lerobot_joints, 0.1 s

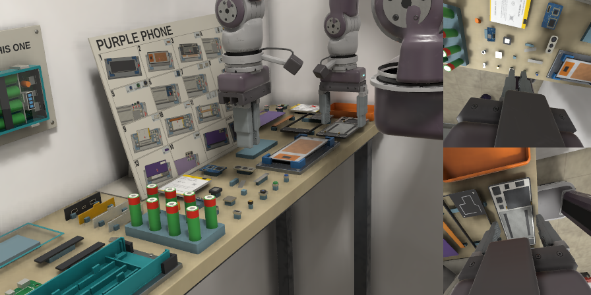R joints 12 30 32 113 -1 6 79, 348 -251 29, -1 0 -100, -100 0 1, 79. L joints -5 22 18 124 1 15 4, 356 164 104, 0 0 -100, 1 -100 0, 12. Torso joints 772. Base. Camera -137 954 394, 54 -78 -31, -83 -55 -7
{"right_j1.pos": 12.1, "right_j2.pos": 29.7, "right_j3.pos": 31.6, "right_j4.pos": 113.4, "right_j5.pos": -0.6, "right_j6.pos": 5.6, "right_j7.pos": 78.6, "right_grip.pos": 84, "left_j1.pos": -4.6, "left_j2.pos": 22.5, "left_j3.pos": 18.4, "left_j4.pos": 123.9, "left_j5.pos": 0.8, "left_j6.pos": 15.2, "left_j7.pos": 4.3, "left_grip.pos": 13, "t1.pos": 772.4, "forward.pos": 0.0, "left.pos": 0.0, "turn_left.pos": 0.0}

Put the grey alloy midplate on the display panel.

{"right_j1.pos": 12.2, "right_j2.pos": 30.6, "right_j3.pos": 32.0, "right_j4.pos": 112.9, "right_j5.pos": -0.8, "right_j6.pos": 4.8, "right_j7.pos": 78.7, "right_grip.pos": 84, "left_j1.pos": -4.6, "left_j2.pos": 22.4, "left_j3.pos": 18.4, "left_j4.pos": 123.9, "left_j5.pos": 0.8, "left_j6.pos": 15.1, "left_j7.pos": 4.3, "left_grip.pos": 13, "t1.pos": 772.4, "forward.pos": 0.2, "left.pos": 0.2, "turn_left.pos": 0.0}
